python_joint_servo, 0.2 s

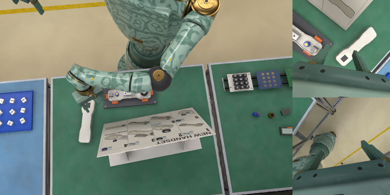R joints 28 133 -17 127 154 -88 43, 296 -414 258, 0 0 -100, 0 -100 0, 110. L joints 93 -3 -91 72 109 -119 -8, 532 -26 92, 24 22 -95, 84 -53 9, 68. Torso joints 326. Base. Camera 639 271 1100, -22 -10 -97, -42 91 0
right.servo_j([0.488, 2.328, -0.293, 2.221, 2.686, -1.532, 0.745])
right.gripper.move(0.110)
left.servo_j([1.624, -0.046, -1.585, 1.248, 1.909, -2.076, -0.131])
left.gripper.move(0.068)
torso.move(0.326)
base.move(0.000, 0.000, 0.000)

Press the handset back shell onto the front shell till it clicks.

left.servo_j([1.575, -0.099, -1.546, 1.158, 1.666, -2.007, -0.596])
